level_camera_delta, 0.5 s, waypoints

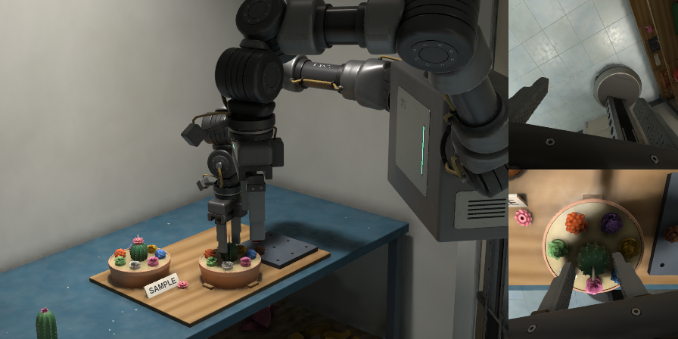R -76 795 1878, 0 100 0, 50 0 87, 49. L -11 445 1151, 0 100 0, -11 0 99, 110. Camera 897, -1 31 95, 100 2 0

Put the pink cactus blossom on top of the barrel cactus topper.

R476450489500508500495 L501500500500500500500
